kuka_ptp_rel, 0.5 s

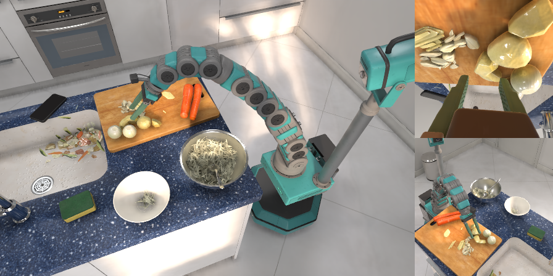R joints 7 11 5 5 -5 29 170, 726 -188 932, 63 -12 -76, 13 99 -5, 43. Torso joints 211. Camera 711 583 1695, -21 -57 -79, -94 35 0

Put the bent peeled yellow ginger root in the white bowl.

PTP_REL {A1 -0.23, A2 0.41, A3 0.49, A4 1.02, A5 0.34, A6 -1.76, A7 -1.17}
